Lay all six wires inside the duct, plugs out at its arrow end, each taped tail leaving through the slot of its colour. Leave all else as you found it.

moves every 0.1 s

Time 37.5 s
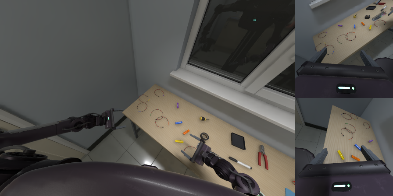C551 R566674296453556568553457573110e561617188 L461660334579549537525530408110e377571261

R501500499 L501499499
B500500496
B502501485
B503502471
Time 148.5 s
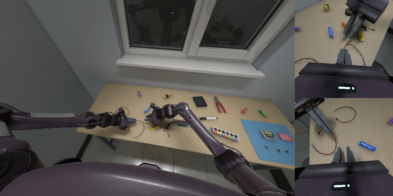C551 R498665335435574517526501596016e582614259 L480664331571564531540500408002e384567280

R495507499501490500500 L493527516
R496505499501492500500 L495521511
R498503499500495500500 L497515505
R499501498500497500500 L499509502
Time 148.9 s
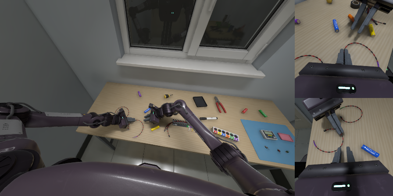C551 R496668335434574510514500599016e580612264 L477674336570564531540500409002e389572284

L500504501
hold
hold
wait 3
L502499499
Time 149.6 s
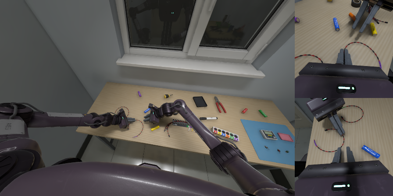C551 R496668335434574509513500599016e580612265 L477676337570564531541500409002e389573285

hold
hold
hold
R494501500
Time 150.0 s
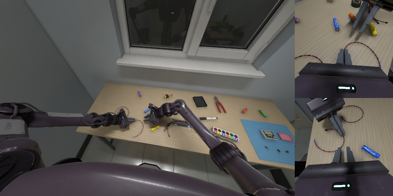C551 R496668335434574509513500599016e580612264 L477676337570564531541500409002e389573285

R486504501e493494511
R479508503e492490517
R475510504e488489519
R480511502e488492515
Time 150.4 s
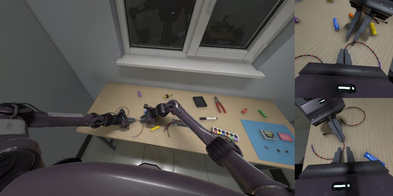C551 R487672337433574509513500599016e576609270 L477676337570564531541500409002e389573285

R488510501500500500495e490496510
R495508500
R498505500
hold
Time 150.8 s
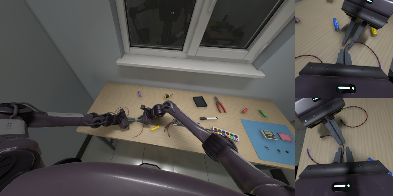C551 R484676338433574509513500599011e573608272 L477676337570564531541500409002e389573285

R501500498500501500497
hold
R501500499500500500500
hold
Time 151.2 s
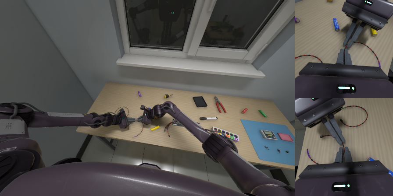C551 R484676337434574509514500599006e573608272 L477676337570564531541500409002e389573285

hold
R501499499500499500500 L494498498500501500500
R500499499500497500500 L486496498500503500500
R500499498500495500500 L476494497500506500500
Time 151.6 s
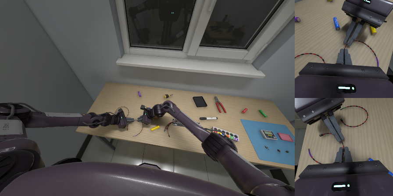C551 R483676338433574507511500599006e572607273 L474675337571564530539500408002e388572283

R501499498500493500500 L467493497500508501500
R501499498500492500500e494486515 L460494496500509501500
R501499498500492500500 L459496495500510500500
R501499498500492500500 L460499495500511500500
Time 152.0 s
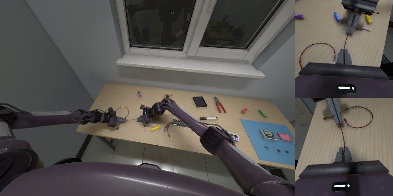C551 R484676337433574500500501600006e570603278 L457673335574564520526500403002e384566279

R501499498500493500500e492488512 L463502496500511500500
R501499499500496500500 L470504497500510500500
R502499500500498500500e497492507 L477506498500508500500
Re497495503 L485506498500506500500
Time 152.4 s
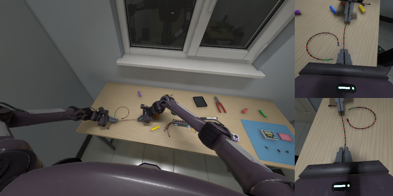C551 R484676337433574495493501600006e569599282 L443675334576564509511500401002e384566279

L492504498500505501500
L497501498
hold
hold
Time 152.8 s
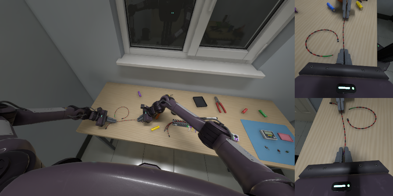C551 R484676337433574494492501600006e569599282 L441676334576564505507500400002e385566280

R500499498501500500497 L500500499500500500510
L500500499500500500506
hold
hold
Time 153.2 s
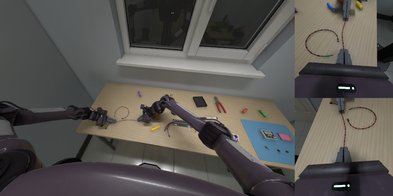C551 R484676337433574495492500600003e569600282 L441676334576564506507500400006e385566281

R502498499
R504493499e504494504
R508488500e511490506
R515483500500500500505e519487506
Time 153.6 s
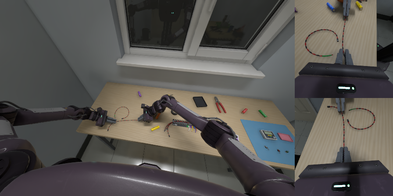C551 R485674337433574495492500600003e572598283 L441676334577564505507500400007e385566281

R522480500e524484505
R526483501e523485503
R525489500e518489501
R519495499
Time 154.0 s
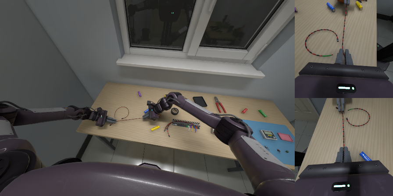C551 R495667338433574495493500600003e583592283 L441676334576564505507500400007e385566281

R512498500
R506499499
hold
R501500499
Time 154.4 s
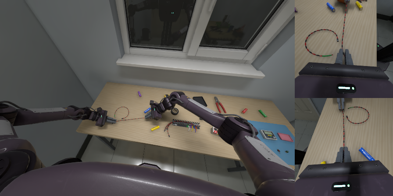C551 R498667338433574495492500600003e585592283 L441676334577564505507500400007e385566281

L501499500501500500497
hold
hold
hold
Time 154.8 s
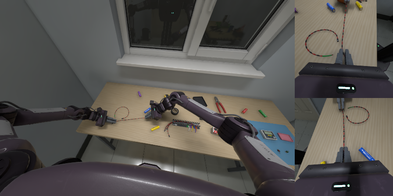C551 R499667338433574495493500600003e585592283 L441676334577564505507500400003e385566281

hold
L501500499
hold
hold
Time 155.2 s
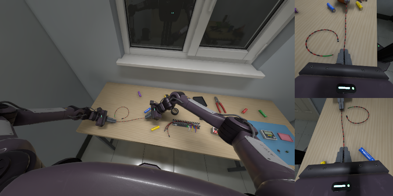C551 R499667338433574495493500600003e585592283 L441676334577564506507501400002e385567281

hold
hold
hold
hold
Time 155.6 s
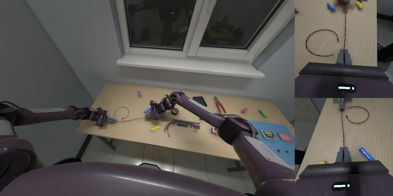C551 R499667338433574495493500600003e585592283 L441676334577564506507501400002e385567281

hold
hold
hold
hold
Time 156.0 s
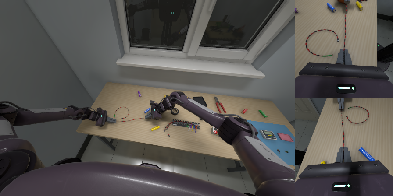C551 R499667338433574495493500600003e585592283 L441676334577564506507501400002e385567281

R501498499 L502498499
R505496498500503501500 L505493500500500501500
R511493498500506502500 L510486502
R519491496500510502500 L519477505500500502500
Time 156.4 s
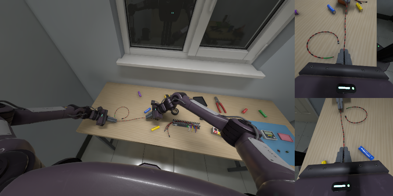C551 R500666338433574497496500600003e589592280 L442675334576565505507501400002e384565280

R525490495500514503500 L527471508500501503500
R528493494501517503500 L533470510500501503500e503487508
R530496494501518503500 L536472510499501503500
R530498494501519504500 L537473510499501503500
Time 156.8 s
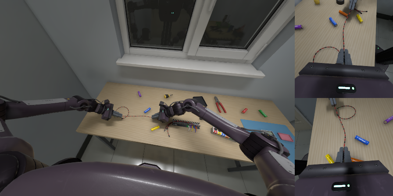C551 R512662336431571515522500598003e603595267 L456661339573568504506500400002e384559282

R530499495501519504500 L537474510500501503500
R531500495502518503500 L537474510500501503500
R531500495502518503500 L537475510500501503500
R531500494501519503500 L539475509500501503500
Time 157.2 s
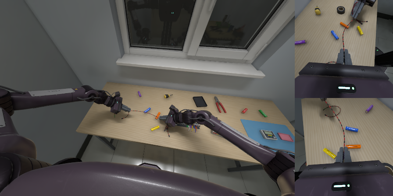C551 R526662334435567536549500587003e614595250 L472650344570571503504500400002e388556288

R531499494502519503500 L540475509500501503500
R531499494502518503500 L542477507500501503500
R530500494502518503500 L544479506500501503500
R531500495503519502500 L545480505500501503500e528491526
